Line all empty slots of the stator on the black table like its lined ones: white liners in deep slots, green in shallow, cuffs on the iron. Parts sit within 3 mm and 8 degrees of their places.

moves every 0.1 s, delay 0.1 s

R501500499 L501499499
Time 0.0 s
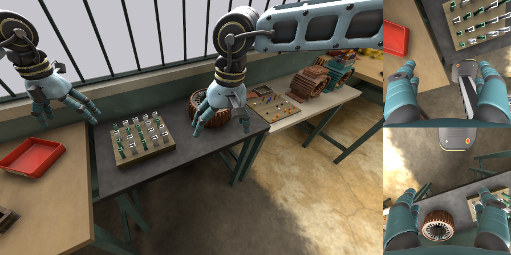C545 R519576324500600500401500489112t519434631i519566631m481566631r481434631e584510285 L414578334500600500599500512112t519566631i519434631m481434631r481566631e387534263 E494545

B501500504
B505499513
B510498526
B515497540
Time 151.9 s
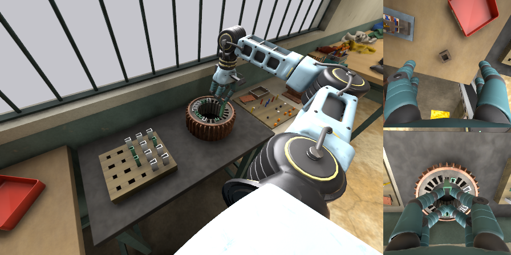C546 R530599384498600499417498445008t519488631i519513632m481505630r481494630e581554327 L365577249500600500566500575112t519566631i519434631m481434631r481566631e393533178 E451546

hold
hold
R499499498
hold
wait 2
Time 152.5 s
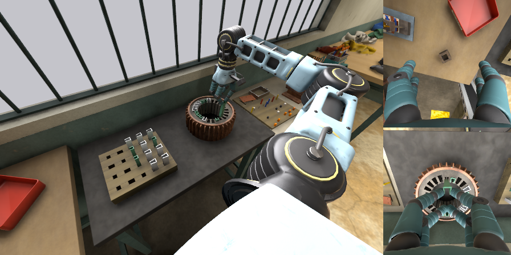C546 R530599383498600499417498445008t519488631i519513632m481505630r481494630e581554328 L365577249500600500566500575112t519566631i519434631m481434631r481566631e393533178 E451546

hold
R500501500497500499500
R499502501495500498500
R499505501494500498500
R499506500
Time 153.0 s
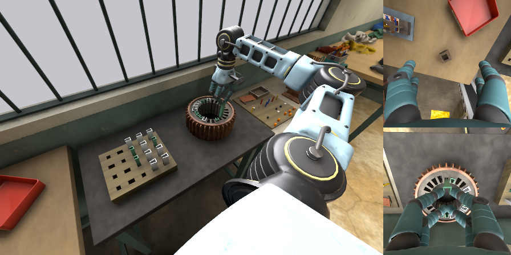C546 R529599384500600495417497445008t519488631i519513632m481505630r481494630e580554329 L365577249500600500566500575112t519566631i519434631m481434631r481566631e393533178 E451546

R500506499
R500506499
R501506499
R501506499
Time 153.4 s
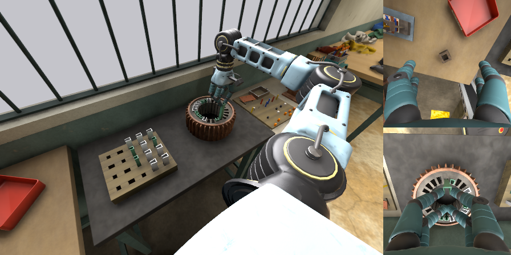C546 R529602384500600493417496445008t519488631i519513632m481505630r481494630e579554330 L365577249500600500566500575112t519566631i519434631m481434631r481566631e393533178 E451546

R500505499
R500505499
hold
hold
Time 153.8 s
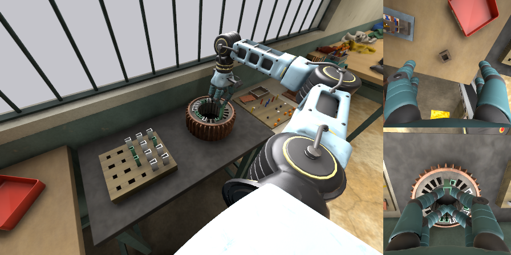C546 R529603384500600493417496445008t519489631i519512632m481505630r481494630e579554330 L365577249500600500566500575112t519566631i519434631m481434631r481566631e393533178 E451546

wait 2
R501502499
R501503499
R501503499
hold
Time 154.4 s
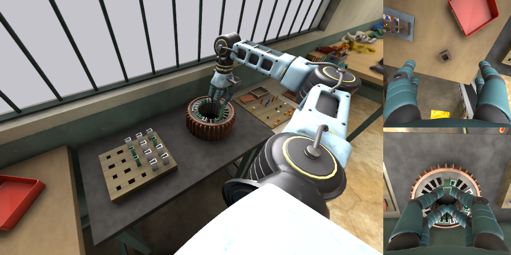C546 R529604384500600493417496445008t519489631i519512632m481505630r481494630e579554330 L365577249500600500566500575112t519566631i519434631m481434631r481566631e393533178 E451546

hold
R500501499
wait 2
R501504499
R501508499
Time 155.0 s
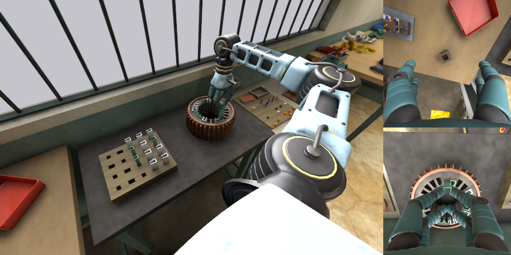C546 R529604384500600493417496445008t519489631i519512632m481505630r481494630e579554330 L365577249500600500566500575112t519566631i519434631m481434631r481566631e393533178 E451546

R501516499
R500523499
R500527499
R501528499
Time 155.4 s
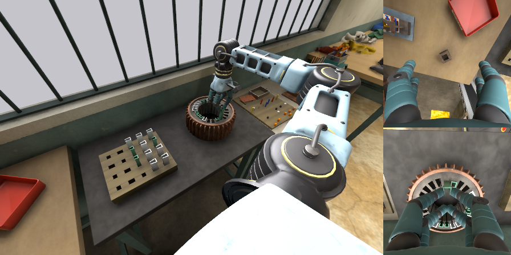C546 R529610384500600493417496445008t519489631i519512631m481505630r481494630e579555330 L365577249500600500566500575112t519566631i519434631m481434631r481566631e393533179 E451546

R501524499
R501518499
hold
hold
